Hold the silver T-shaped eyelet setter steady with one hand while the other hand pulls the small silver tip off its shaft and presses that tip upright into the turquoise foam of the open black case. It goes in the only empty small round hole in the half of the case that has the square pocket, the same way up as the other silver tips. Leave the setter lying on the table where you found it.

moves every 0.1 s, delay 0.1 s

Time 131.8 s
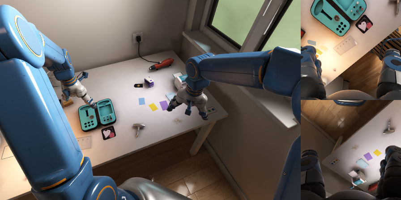C550 R537624338500600500408500539114t500428616i515570617m485570617e561533274 L421633358500600500592500461115t500572616i515429617m485429617e441530302

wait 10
R500502500 L500502500
R500509500e500509500 L500509500e500509500
R500517500e500518500 L500517500e500518499
R500523499e500522500 L500523499e500522500
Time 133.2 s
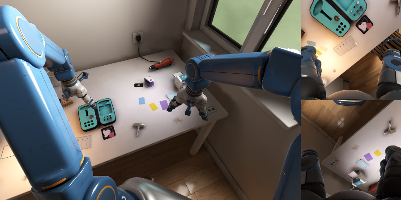C551 R537630342500600500408500539114t500428616i515570617m485570617e561537279 L420639362500600500592500461115t500572616i515429617m485429617e440534306

R500525500e500522501 L500525500e500522502
R500522500e500521501 L500523500e500521502
R500519500e500519500 L499519500e500520500
R500517499e500519499 L499517499e500519499
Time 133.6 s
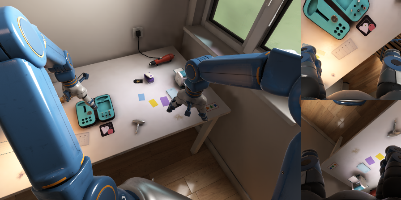C550 R539630344500600500408500539114t500428616i515570617m485570617e563537281 L422639364500600500592500461115t500572616i515429617m485429617e443534308

R500514499e500518497 L500514499e500518497
Re500511498 Le500510497
R500501500 L500501500
hold
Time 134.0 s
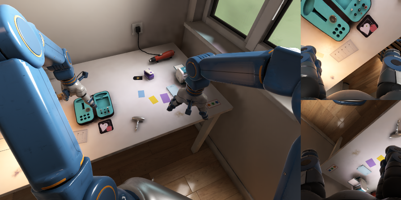C550 R537626343500600500408500539114t500428616i515570617m485570617e561535279 L420635363500600500592500461115t500572616i515429617m485429617e440532306

hold
hold
R493505503500494500500t500501500i500498500m500498500 L503500499502502497500t500499500i500502500m500502500
R486510506500487500500t500507500i500492500m500492500 L506500499503505495500t500492500i500508500m500508500
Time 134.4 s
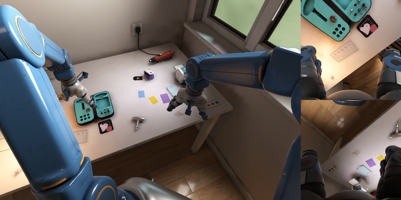C550 R537627343500600500407500538114t500428616i515570617m485570617e561535279 L420635363501600500592500461115t500572616i515429617m485429617e440532307

R483512507500485500500t500512500i500488500m500488500 L506501500504506494500t500488500i500512500m500512500
R484512507500485500500t500511499i500489499m500489499 L507501500504506493500t500489500i500511500m500511500
R485511507500486500500t500510499i500490499m500490499 L507501499504506494500t500490499i500510499m500510499
R484511507501486500500t500511500i500489500m500489500 L506501499504505494500t500489499i500511499m500511499
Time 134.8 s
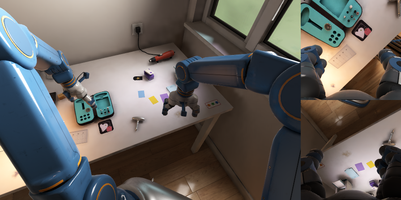C550 R530632346500600500401500516095t500440616i515558618m485558618e559539285 L423636363510599506588494452096t500560616i515442618m485442618e438532304

R484512507501485500500t500512500i500488500m500488500 L506501500504505494500t500489500i500511500m500511500
R484512507500485500500t500512500i500488500m500488500 L507501500505506494500t500488500i500512500m500512500
R485511507500486500500t500511500i500488500m500488500 L507500499505506494500t500488500i500512500m500512500
R485511507500486500500t500512500i500488500m500488500 L507500499504505494500t500488500i500512500m500512500
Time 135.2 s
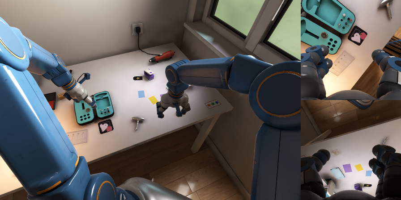C550 R522637350500600500400500493070t500453616i515545617m485545617e555544290 L426636363520597511582490444071t500547616i515454617m485454617e435532303

R484511507500485500500t500512500i500488500m500488500 L506501499505505494500t500488500i500512500m500512500
R484512507500485500500t500512500i500488500m500488500 L506501499505505494500t500488500i500512500m500512500
R484512507501486500500t500513500i500488500m500488500 L507501500505505494500t500488500i500512500m500512500
R484511507501486501500t500505499i500496499m500496499 L507501500505505495500t500487500i500512500m500512500
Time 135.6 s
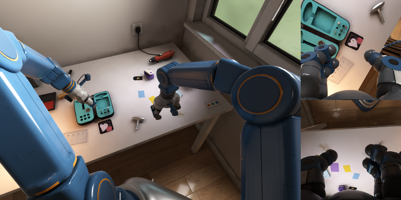C550 R516643353501600500404500470043t500466616i515532618m485532618e552550295 L429637363530594516577487437044t500534616i515467618m485467618e433532301

R485511507500486501500t500502500i500498500m500498500 L506501499505505495500t500488500i500512500m500512500
R485511507500486500500t500502499i500498499m500498499 L506500499506506495500t500497499i500503499m500503499
R484511507500485500500t500508497i500493498m500493498 L507501500506505495500t500492496i500508497m500508497
R484512507500485500500t500502500i500498500m500498500 L507501500506505494500t500497500i500505500m500505500
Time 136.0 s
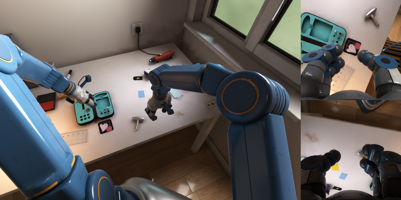C551 R506652351500600500413500450034t500471616i515528617m485528617e545562294 L430642358538590521570487429024t500523616i515477617m485477617e427538296

R485512507501486500500t500502500i500498500m500498500 L507501499506505494500t500495498i500504499m500504499
R485511507501486500500t500506498i500495499m500495499 L506501499506505495500t500491496i500507497m500507497
R485511507500486500500t500501500i500499500m500499500 L507500499506505495500t500501500i500500501m500500501
R484512507500485500500t500504499i500497499m500497499 L507501499506505495500t500498499i500503499m500503499
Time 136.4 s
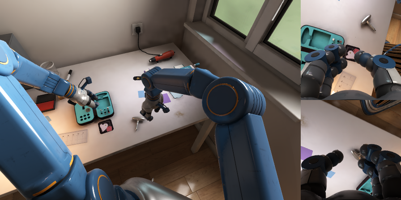C550 R502653360500600500427500432025t500476614i515524616m485524616e543564303 L435638363547584526563488423010t500516613i515483615m485483615e428534300

R484512507500485500500t500497502i500502501m500502501 L506501500506504495500t500504503i500498502m500498502
R484511507500486500500 L506501500506504495500t500500501i500501500m500501500
R485511507501486500500 L507501499507505495500t500502502i500499501m500499501
R485512507501485500500 L507501499507505495500
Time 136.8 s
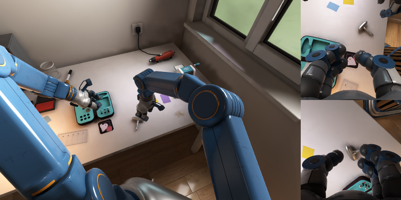C550 R494659363500600500447500415027t500475616i515525617m485525617e536574306 L439638363556577531556492417013t500518615i515483617m485483617e425536301

R484512507500485500500 L506501499507504496500
R484511507500486500500 L507501500507504496500
R484511507500486501500 L507501500507504495500i500499500m500499500
R484511507500486501500 L507500499507504495500t500501500
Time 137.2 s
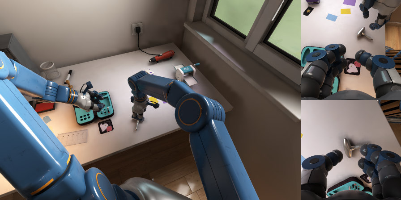C550 R488664366500600500465500406028t500474616i515525617m485525617e531582307 L441639363563570534551497414014t500519616i515482617m485482617e423538301

R484512508501486500500 L506500499507503495500
R486511507501486500500 L506501499507503496500
R492506503500492500500 L504501500
R498502501500498500500
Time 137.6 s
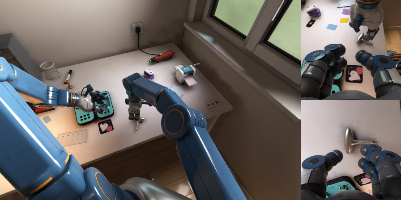C550 R481669369500600500485500401028t500474616i515525617m485525617e523592307 L444639362569562538546503411016t500520616i515482617m485482617e420540302

hold
hold
R501512501
R503524502500499500500
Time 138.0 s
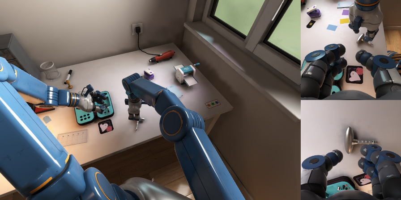C550 R481669370500600500485500401028t500474616i515525617m485525617e522594307 L444639363569562538546503411016t500520616i515482617m485482617e420540302

R504526501
R502521501501499500500
R501516500
R500511500
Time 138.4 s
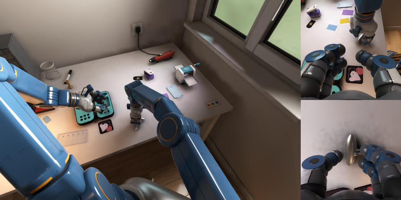C551 R480685365500600500487500401028t500474616i515525617m485525617e517607301 L442644358569562537546503411016t500520616i515482617m485482617e417545297

R500506500
R500503499
Rt500498500
hold
Rt500501500i500497500m500497500
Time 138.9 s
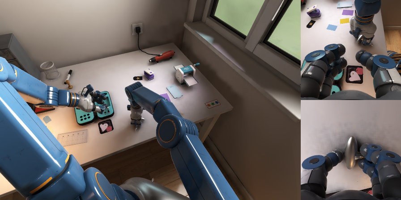C550 R482682370500600501487501401027t500475615i515525617m485525617e519604306 L444639363568562538546503411016t500520616i515482617m485482617e420540302

Rt500503501i500495500m500495500
hold
Rt500504500i500495500m500495500
Rt500505500i500495500m500495500
Rt500505500i500495500m500495500
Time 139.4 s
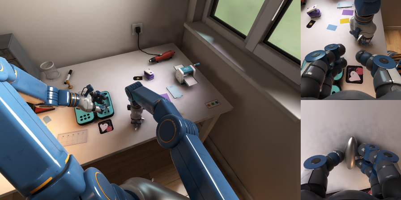C550 R482681371500600501487501401021t500477616i516521617m485521617e519604306 L444639363568562538546503411016t500520616i515482617m485482617e420540302

Rt500501500i500499500m500499500
Rt500506496i499495497m500495497
Rt500512493i499490494m500490494
Rt500516490i499487492m500487492
hold
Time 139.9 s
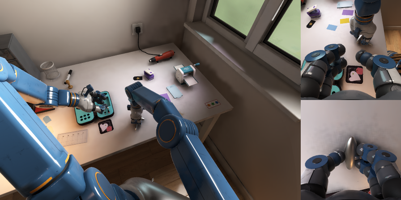C550 R482682371500600501487501401016t500479615i516518617m485518617e519604306 L444639363568562538546503411016t500520616i515482617m485482617e420540302

hold
hold
Rt500514492
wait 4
R500494499499503501500 L503503500
R500486499499506503500 L505506500
R500486501499510506500 L506507501
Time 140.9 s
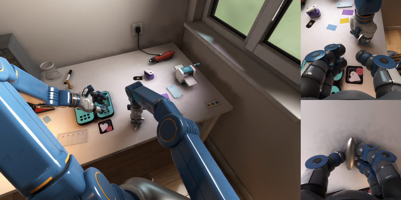C550 R482679370498600500482500402015t500480615i515518617m484518617e521601307 L445641363568562538546503411016t500520616i515482617m485482617e420541303

R501492500498514508500 L506507501
R501495500497516509500 L506507501
R501495500497516509500 L506506501
R501496499496515509500 L506506500
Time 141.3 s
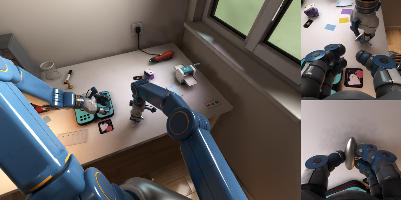C550 R483677370487599499463494407015t500480615i515518617m484518617e527598308 L448644363568562538546503411016t500520616i515482617m485482617e419543304

R501496500495515509500 L506507500
R501496500495515508500 L506507501
R501496500495515508500 L506507501
R501496500494515508500 L506507500
